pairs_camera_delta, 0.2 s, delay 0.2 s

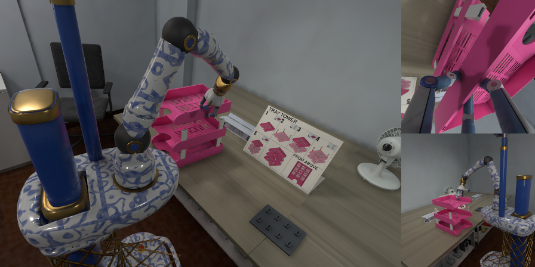R 25 -108 1093, -35 49 80, -46 -83 31, 9, tips 0 -24 147, 6 4 147, -6 4 147. Base. Camera 822, 10 -82 -56

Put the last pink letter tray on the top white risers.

position x=-1 y=+3 z=+4 rotation rx=+0.6 ry=-0.1 rz=+0.3 grip=-9 thumb thumb_x=+0 thumb_y=+8 thumb_z=-3 index index_x=-8 index_y=-5 index_z=-5 middle middle_x=+7 middle_y=-5 middle_z=-5 | base forward=+0 left=+0 turn_left=+0.0
